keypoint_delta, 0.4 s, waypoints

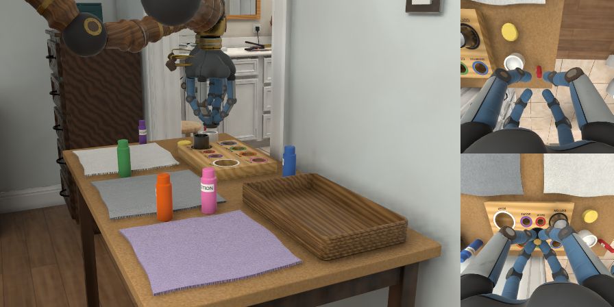R -53 279 1352, 0 100 -1, 35 1 94, 13, tips 0 -15 177, 16 0 176, 0 17 177, -16 0 176. L -80 283 1616, -1 100 0, -94 -1 33, 40, tips 0 30 179, 30 0 179, 0 -29 179, -30 0 178. Base. Camera 408, 0 27 96, 100 0 0

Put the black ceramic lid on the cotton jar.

R475503545505501514496500490t500508495i492500496m501488493r508501496 L499524508505500500496500502t500500500i500500500m500500500r500500500 B500500500
